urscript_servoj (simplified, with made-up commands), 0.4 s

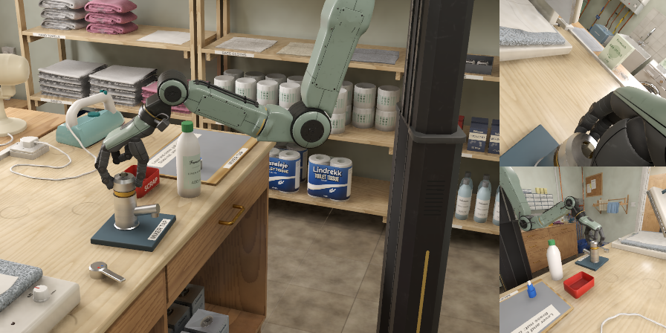R joints -9 9 106 -6 -78 9, 623 87 139, 0 0 -100, 100 -1 0, 46, tips 19 24 149, 31 89 150, 7 89 150, -14 50 69. Torso joints 803. Camera 306 1645 850, 1 -92 -40, -100 -1 1
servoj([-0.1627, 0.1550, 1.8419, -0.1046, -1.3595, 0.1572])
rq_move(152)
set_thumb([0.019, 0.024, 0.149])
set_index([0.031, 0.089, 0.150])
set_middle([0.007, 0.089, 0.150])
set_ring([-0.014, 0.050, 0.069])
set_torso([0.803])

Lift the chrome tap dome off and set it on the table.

servoj([-0.1625, 0.1925, 1.9215, -0.1024, -1.4784, 0.1446])
rq_move(185)
set_thumb([0.024, 0.073, 0.130])
set_index([0.028, 0.062, 0.142])
set_middle([0.007, 0.063, 0.140])
set_ring([-0.014, 0.051, 0.067])
